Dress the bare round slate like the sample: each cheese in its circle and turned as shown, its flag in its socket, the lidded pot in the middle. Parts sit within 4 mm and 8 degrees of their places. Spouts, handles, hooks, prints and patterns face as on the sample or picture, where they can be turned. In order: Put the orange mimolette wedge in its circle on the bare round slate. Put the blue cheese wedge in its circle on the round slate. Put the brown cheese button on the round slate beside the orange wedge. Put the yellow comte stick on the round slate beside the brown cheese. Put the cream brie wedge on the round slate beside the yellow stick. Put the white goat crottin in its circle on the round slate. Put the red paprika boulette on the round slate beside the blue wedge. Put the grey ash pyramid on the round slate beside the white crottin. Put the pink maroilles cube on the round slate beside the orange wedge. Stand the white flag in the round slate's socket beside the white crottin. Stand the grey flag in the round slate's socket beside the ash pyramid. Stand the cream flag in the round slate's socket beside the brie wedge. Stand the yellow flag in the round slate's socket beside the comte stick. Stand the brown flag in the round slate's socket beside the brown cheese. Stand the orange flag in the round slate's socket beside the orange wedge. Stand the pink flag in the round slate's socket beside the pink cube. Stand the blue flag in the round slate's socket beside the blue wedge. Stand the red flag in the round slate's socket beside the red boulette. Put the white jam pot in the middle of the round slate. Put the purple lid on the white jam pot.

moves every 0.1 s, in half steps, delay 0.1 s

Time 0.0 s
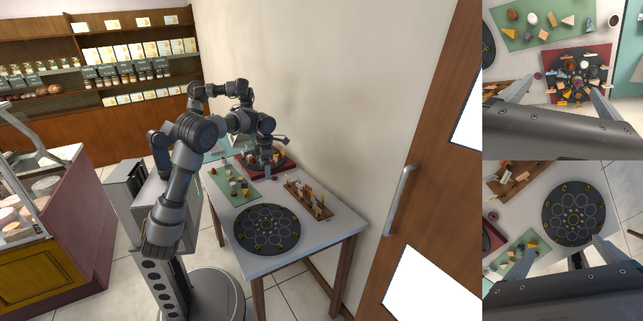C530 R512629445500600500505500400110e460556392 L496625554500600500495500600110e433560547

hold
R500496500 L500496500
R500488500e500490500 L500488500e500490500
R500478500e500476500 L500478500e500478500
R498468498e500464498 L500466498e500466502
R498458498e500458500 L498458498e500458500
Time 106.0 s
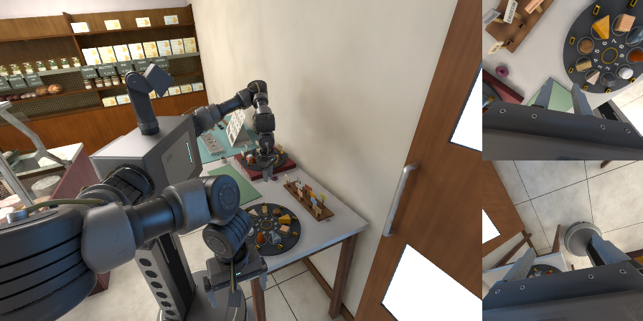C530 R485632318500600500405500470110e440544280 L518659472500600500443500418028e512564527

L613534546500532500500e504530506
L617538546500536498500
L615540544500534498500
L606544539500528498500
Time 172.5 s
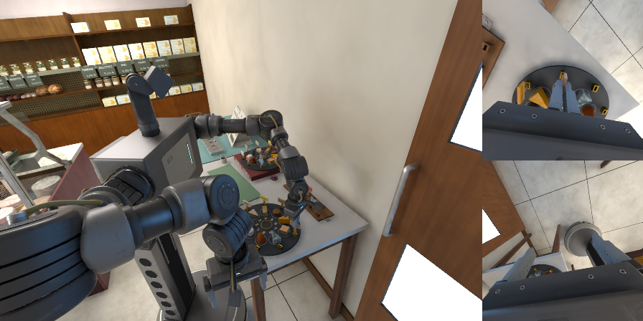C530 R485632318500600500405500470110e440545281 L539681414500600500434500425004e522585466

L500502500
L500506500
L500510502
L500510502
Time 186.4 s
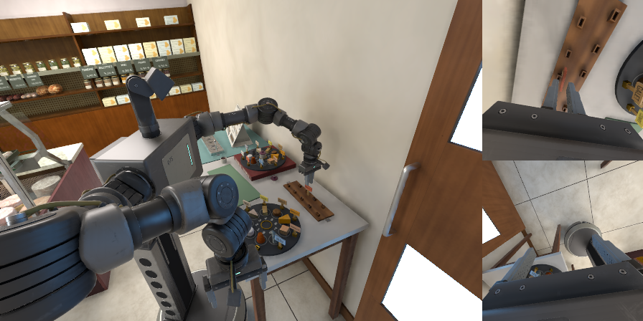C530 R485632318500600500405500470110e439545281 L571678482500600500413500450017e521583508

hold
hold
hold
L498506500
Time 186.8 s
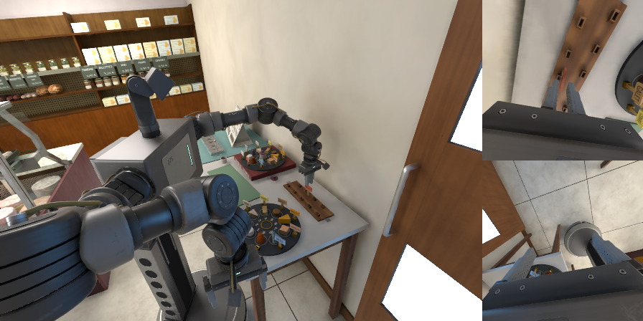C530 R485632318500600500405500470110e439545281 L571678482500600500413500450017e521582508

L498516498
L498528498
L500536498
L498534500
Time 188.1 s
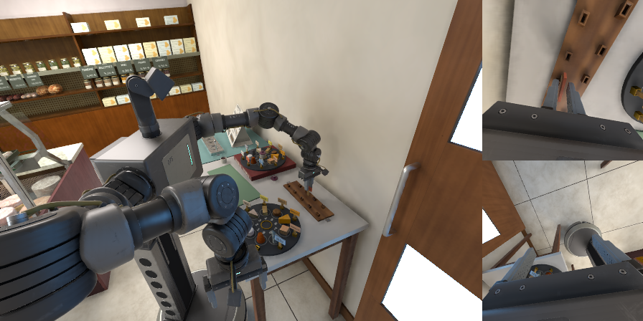C530 R485632318500600500405500470110e439545281 L570686482500600500413500451017e522588507

L500498500500500500497
hold
L500500500500500500497
hold
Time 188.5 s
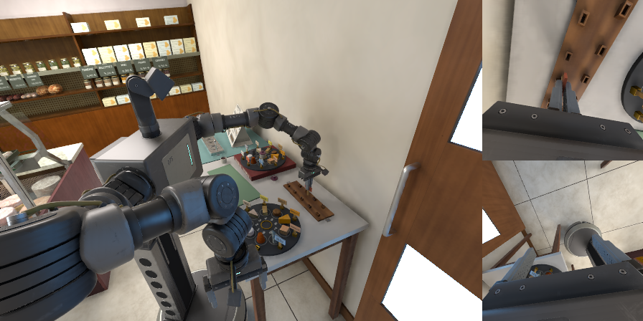C530 R485632318500600500405500470110e439545281 L571686482500600500413500451004e522588507

hold
L500500500500500500504
hold
hold
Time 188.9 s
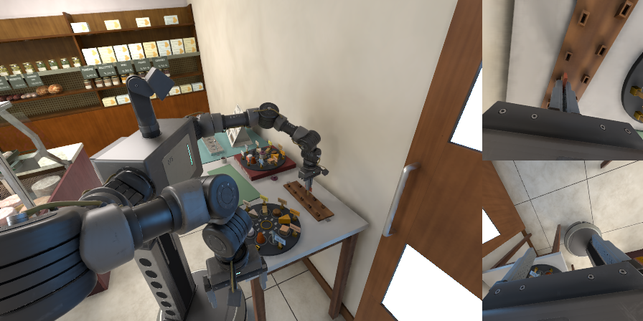C530 R485632318500600500405500470110e439545281 L571686482500600500413500451004e522588507

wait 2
L500482500
L498460498
L491428491500498500500
L477406478500496500500
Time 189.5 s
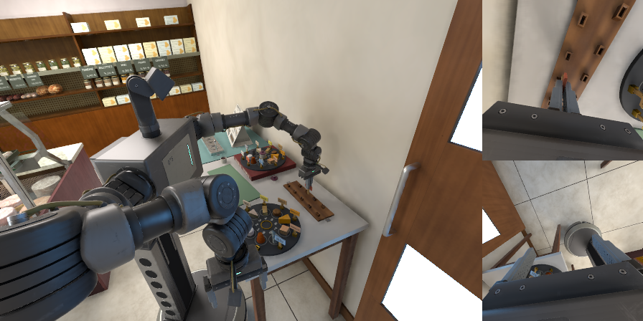C530 R485632318500600500405500470110e439545281 L570681481500600500413500451004e521583508

L453412449500494500500
L427436419500494502500
L410466400500492502500
L407486394500490502500
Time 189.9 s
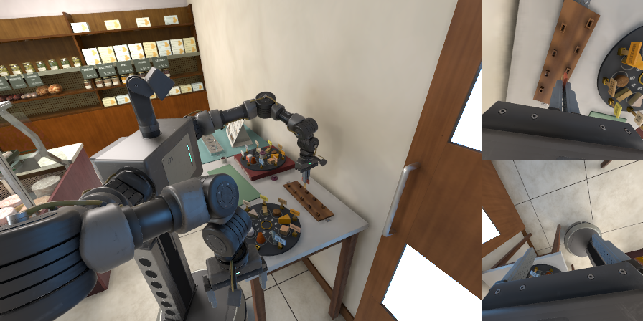C530 R485632319500600500405500470110e439545281 L562667472501600500414501448004e520575510

L405498391500488502500e509496458
L403500393500486502500e510492445
L403500393500484500500e509482430
L403500393500484500500e509488420
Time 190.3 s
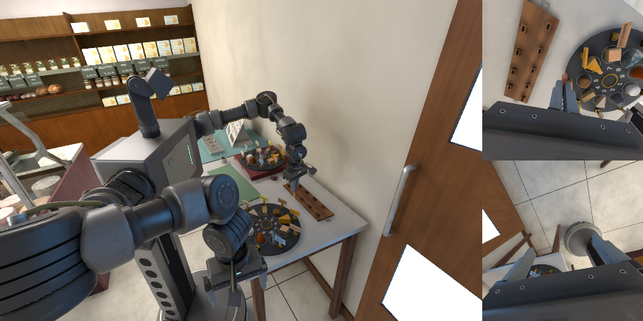C530 R485632318500600500405500470110e439545281 L541665449500600500420500440004e521572499

L403500391500484500500e508496412
L403500393500484502500e504504406
L407500396498484502500e499506402
L405502393498486500500e489494387
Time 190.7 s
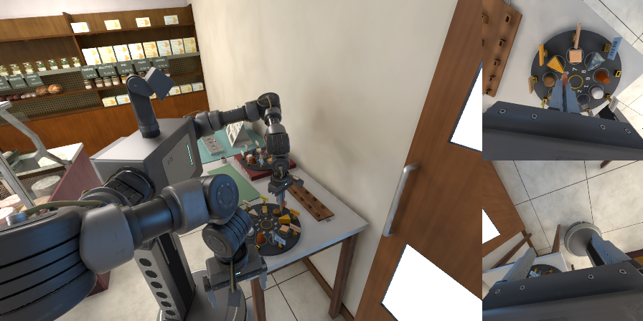C530 R485632318500600500405500470110e439545281 L524665430500600501426501433004e522572486

L405506393500488500500e480486376
L407514398500490500500e476500380
L418536408500492500500e475530390
L435558428498494500500e480554412
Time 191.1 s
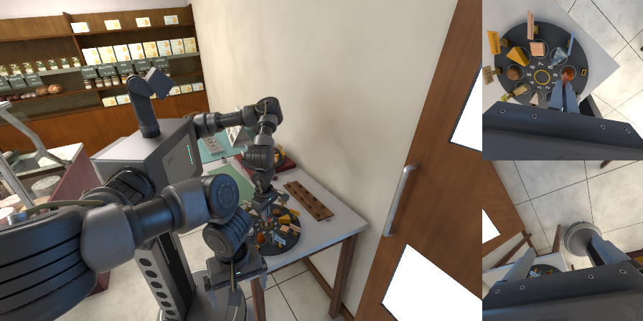C530 R485632318500600500405500470110e439545281 L505667409500600501432501427004e519571462

L463562457498496502500e486552443
L485550485
L498532500
L500520502
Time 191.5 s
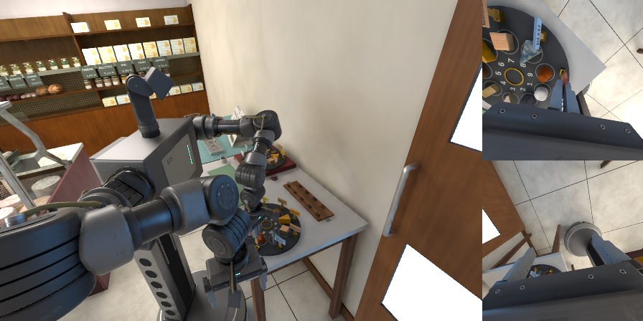C530 R485632318500600500405500470110e439545281 L496677399500600500434500425004e516580449

L500510500
L500508500
hold
hold
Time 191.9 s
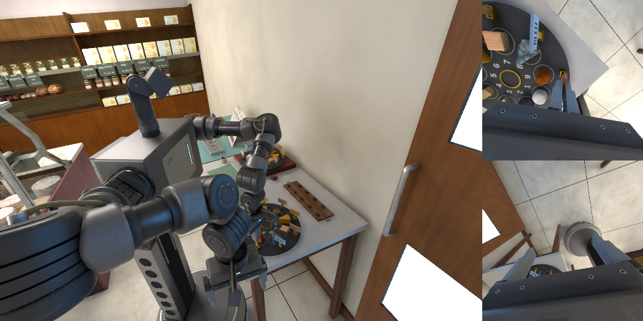C530 R485632318500600500405500470110e439545281 L496680399500600500434500425004e516582449

hold
hold
hold
L500500500
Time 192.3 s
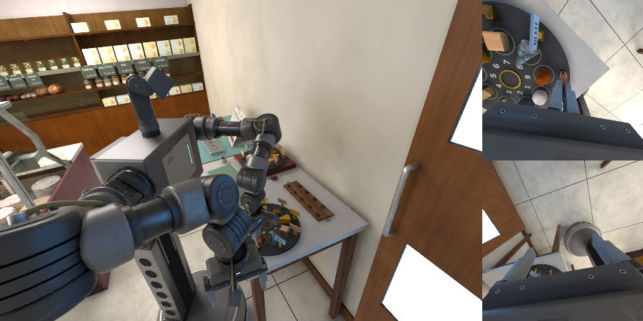C530 R485632318500600500405500470110e439545281 L496681399500600500434500425004e516583449

L502504500500498498500
L502508500
L500512500
L500512500
L500512502
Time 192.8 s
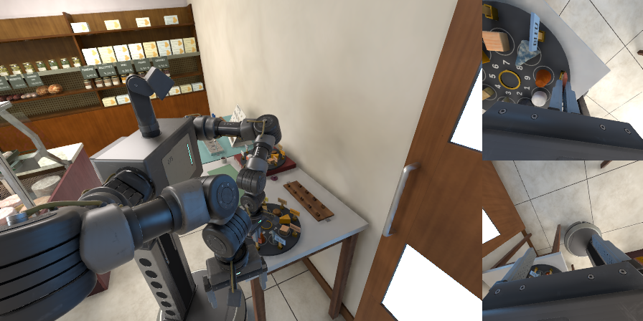C530 R485632318500600500405500470110e439545281 L497682399500600500435500424004e516584449

L500512502
L500512500
L500512500
L500508500
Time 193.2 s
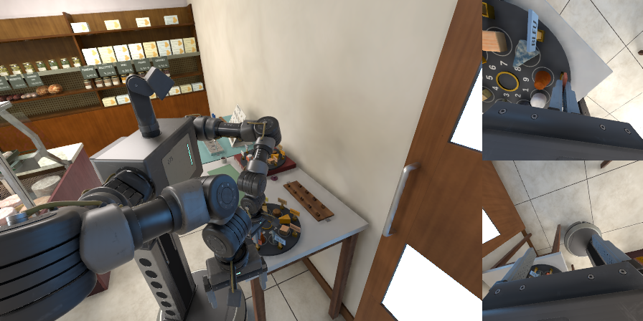C530 R485632318500600500405500470110e439545281 L497685399500600500435500424004e516586449

hold
hold
hold
hold
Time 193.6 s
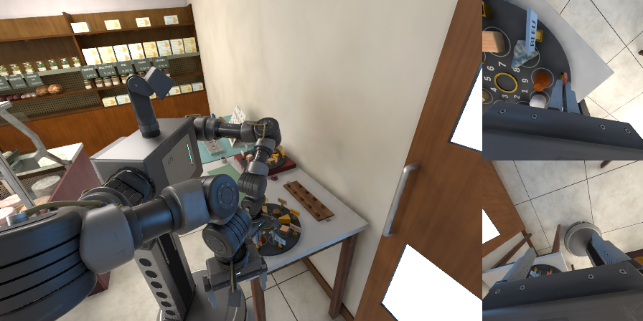C530 R485632318500600500405500470110e439545281 L497686399500600500435500424004e516586449

L500500500500500500513
hold
hold
hold
hold
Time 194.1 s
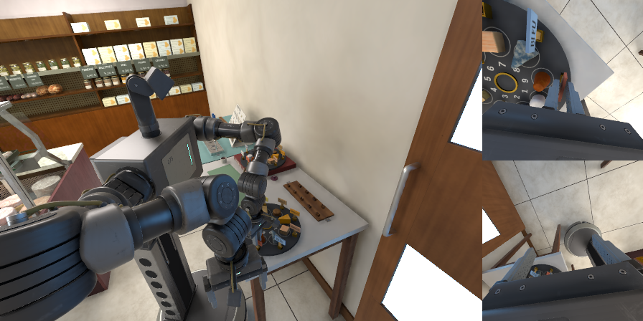C530 R485632318500600500405500470110e439545281 L497686399500600500435500424017e516586449

hold
hold
hold
hold
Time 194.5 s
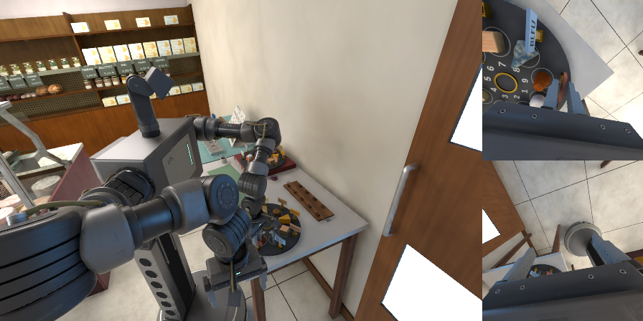C530 R485632318500600500405500470110e439545281 L497686399500600500435500424017e516586449

hold
hold
hold
hold
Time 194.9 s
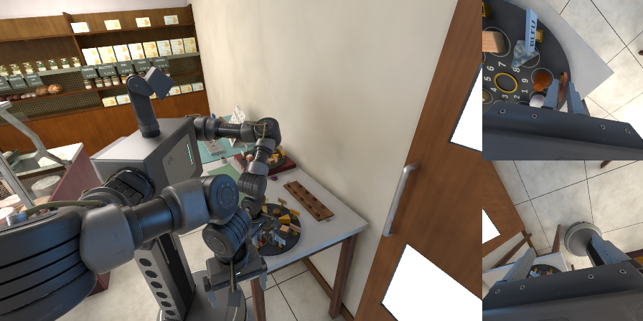C530 R485632318500600500405500470110e439545281 L497686399500600500435500424017e516586449

hold
hold
hold
hold
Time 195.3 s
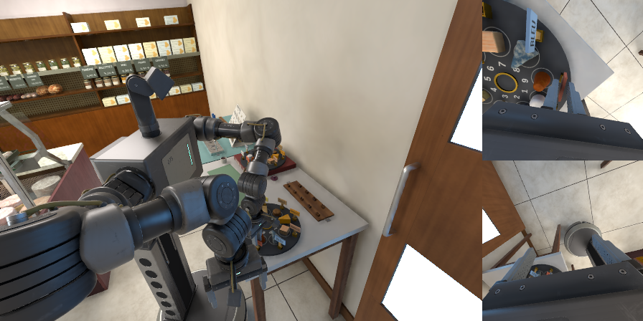C530 R485632318500600500405500470110e439545281 L497686399500600500435500424017e516586449

hold
L500484500
L500466504
L503438518
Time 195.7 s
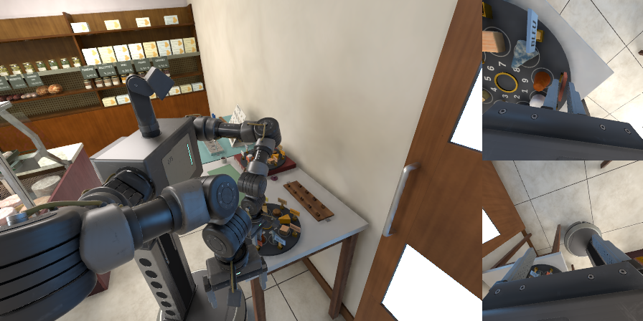C530 R485632318500600500405500470110e439545281 L497685399500600500435500424017e516586449

L507420539
L517426575
L523448610
L527466630e522462628
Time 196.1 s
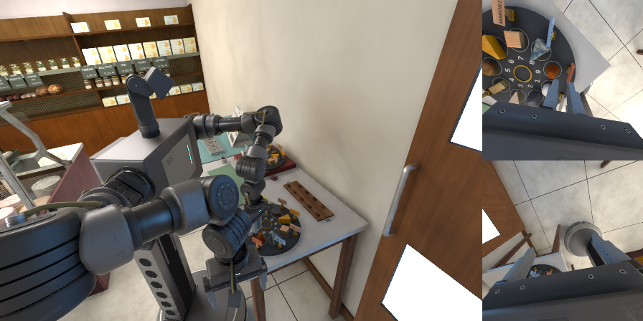C530 R485632318500600500405500470110e439545281 L498671407501600500435500424017e519575458

L529470634
L529472632502500502500
L527472632
L525472630
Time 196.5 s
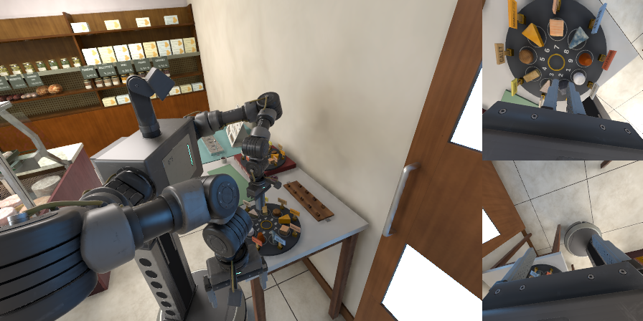C530 R485632318500600500405500470110e439545281 L504665433500600500435500424017e522569484

L525474630e473476642
L526474624
L525476612
L519482583
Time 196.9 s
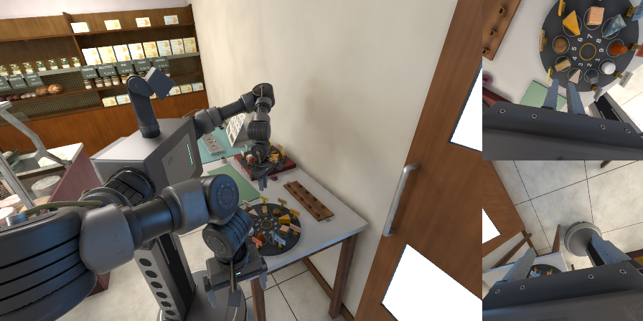C530 R485632318500600500405500470110e439545281 L510659458500600500435500424017e517564513

L513488553
L504494524
hold
hold
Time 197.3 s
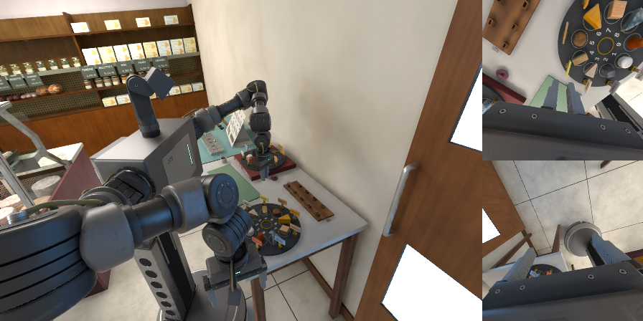C530 R485632319500600500405500470110e439545281 L512657471500600500435500424017e511564526

hold
hold
B500500505
B500500518
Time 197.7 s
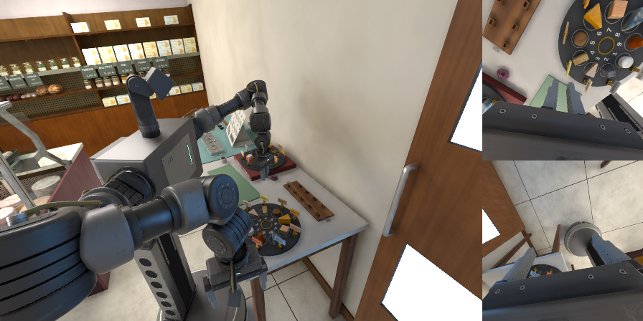C530 R485632318500600500405500470110e439545281 L512657471500600500435500424017e511564526

L500500502 B500500536
R502500504 B500500552
R503498508 B500500560
L500502506 B500500560
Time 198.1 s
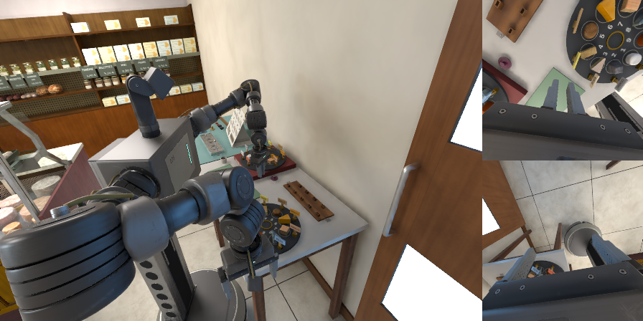C530 R497632329500600500409500458110e460545288 L506656483500600501444500417017e496564541

B500500552
B500500537
B500500518
R499502492 L500498494
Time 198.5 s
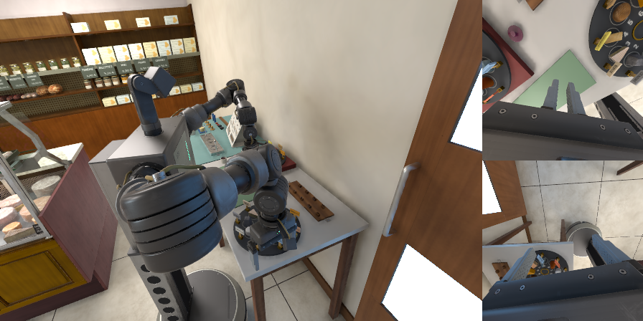C530 R509632345500600500416500446110e476545296 L497657499500600500456500410017e481564552

L502498494
R498500496
hold
hold
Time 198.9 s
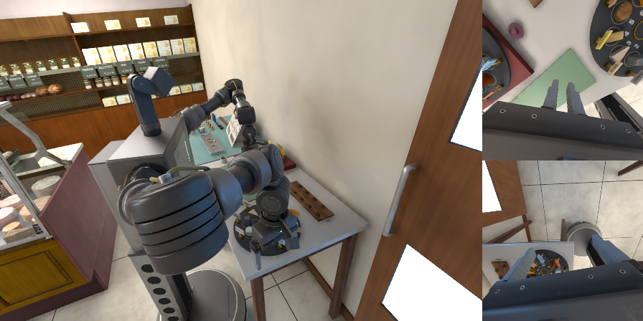C530 R509632343500600500416500446110e475545296 L497657498500600500456500410017e482564551

hold
R500500500
hold
hold
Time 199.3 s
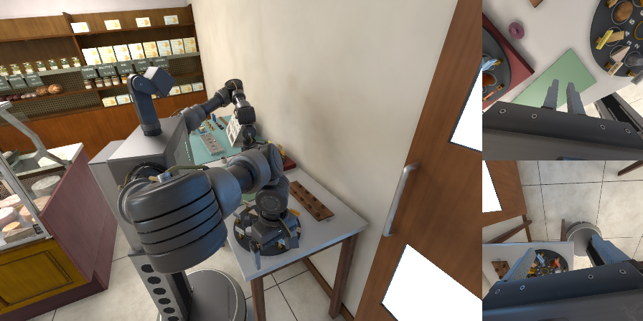C530 R509632344500600500416500446110e475545296 L497657498500600500456500410017e482564551

hold
L491504515500498500540
L482508533500498500540
L466514562500496500540
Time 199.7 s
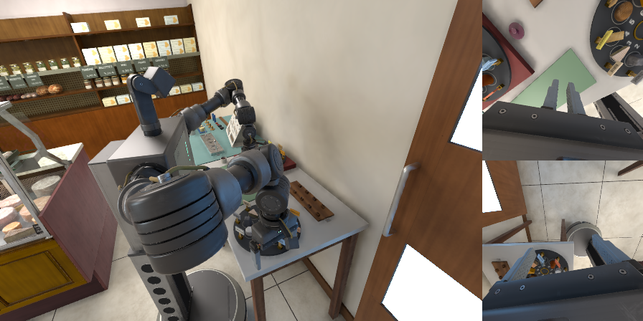C530 R509632344500600500416500446110e475545296 L497657499500600500457500410017e481564552

L454520587500492500532
L443524608500488500500
L438526616500486500500e382534592
L436528620500482500500
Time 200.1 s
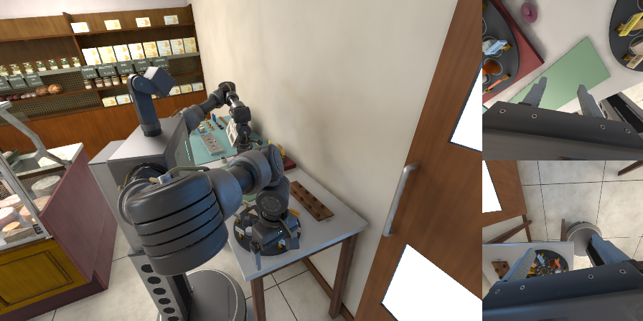C530 R509632344500600500416500446110e475545295 L489660514500600500461500408060e468569566

L434528620500480500500
L434528620500476500500
L436526618500476500500
L436528618502474500500
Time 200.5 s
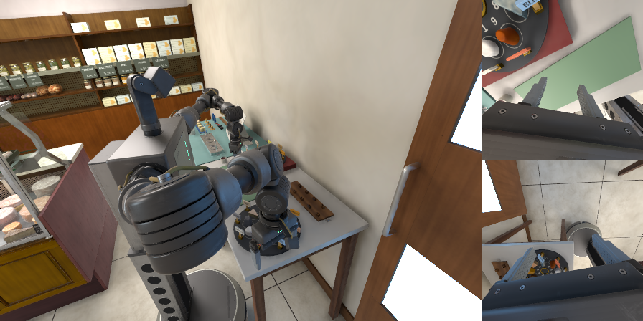C530 R509632344500600500416500446110e475545295 L476666538500600499474500403060e439579582

L440528612502476500500
L456520583500482500500
L472512552502490500500
L484506535502494500500
